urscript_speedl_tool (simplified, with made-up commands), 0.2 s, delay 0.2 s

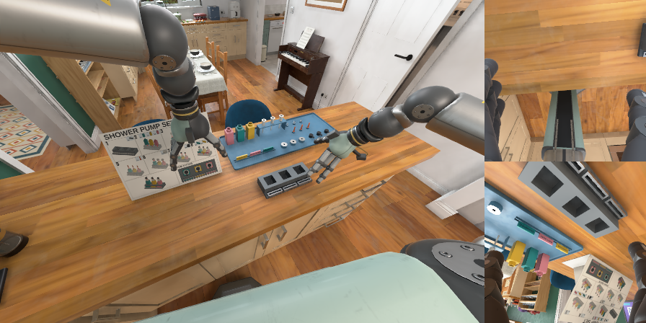R 277 445 426, -41 86 31, -35 17 -92, 126, tips 0 -76 145, 23 102 129, 0 74 147, -23 102 129. L -130 353 333, 0 100 0, 98 0 22, 126, tips 0 76 145, 23 -74 147, 0 -74 147, -23 -74 147. Base. Camera 1590, 0 75 67, 100 0 0

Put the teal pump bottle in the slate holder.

right: speedl(in_tool([-0.140, -0.020, 0.091, 0.01, -0.05, -1.09]), a=5)
right: rq_move(0)
right: set_thumb([0.000, 0.000, 0.000])
right: set_index([0.000, 0.000, 0.000])
right: set_middle([0.000, 0.000, 0.000])
right: set_ring([0.000, 0.000, 0.000])
left: speedl(in_tool([0.000, 0.000, 0.000, 0.00, 0.00, 0.00]), a=5)
left: rq_move(0)
left: set_thumb([0.000, 0.000, 0.000])
left: set_index([0.000, 0.000, 0.000])
left: set_middle([0.000, 0.000, 0.000])
left: set_ring([0.000, 0.000, 0.000])
set_base([0.000, 0.000, 0.00])
